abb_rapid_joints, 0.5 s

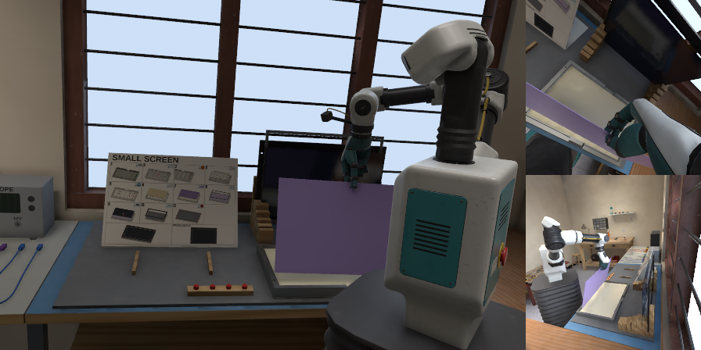R joints 2 125 111 -65 77 -114, 330 -326 1110, -38 33 -87, 57 -65 -50, 0, tips 15 40 124, 24 51 126, 6 52 125, -10 43 56, -22 42 51. Torso joints 317. Base. Camera -171 829 1433, 56 -79 -25, -80 -59 8
MoveAbsJ [1.9,125.1,111.0,-65.3,76.7,-114.0], vmax, fine, tool0;
g_MoveTo 0.0;
Set_thumb [15.2,39.6,123.8];
Set_index [24.1,51.1,125.6];
Set_middle [5.9,52.3,124.7];
Set_ring [-9.9,43.1,55.7];
Set_little [-21.8,41.6,50.6];
Set_torso [317.2];
Set_base [0.0,0.0,0.0];

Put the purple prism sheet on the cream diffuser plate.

MoveAbsJ [4.7,121.7,112.3,-66.6,77.8,-115.0], vmax, fine, tool0;
g_MoveTo 0.4;
Set_thumb [19.4,53.7,118.8];
Set_index [22.1,44.1,122.8];
Set_middle [5.8,47.9,122.8];
Set_ring [-10.0,43.4,55.5];
Set_little [-21.4,41.6,50.6];
